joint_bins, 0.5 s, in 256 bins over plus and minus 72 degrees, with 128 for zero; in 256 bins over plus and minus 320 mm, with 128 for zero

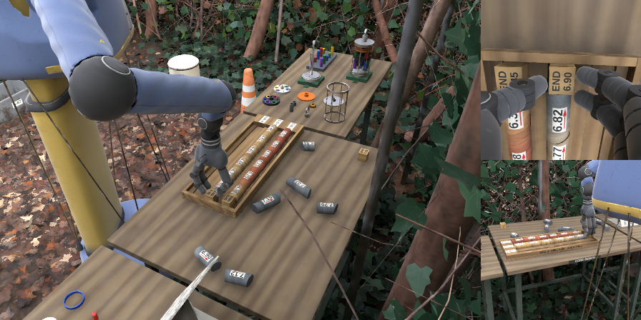R joints 71 64 -110 121 -66 -25 -6, 473 -398 59, -5 -5 -100, -87 50 2, 32, tips 0 -27 176, 15 27 178, -15 27 178. Torso joints 866. Base. Camera 605 -1410 953, -3 79 -61, 100 1 -4

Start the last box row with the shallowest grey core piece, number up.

136 146 129 127 126 137 73 61 128 127 128 128 128 128 128 128 128 128 128 128 128
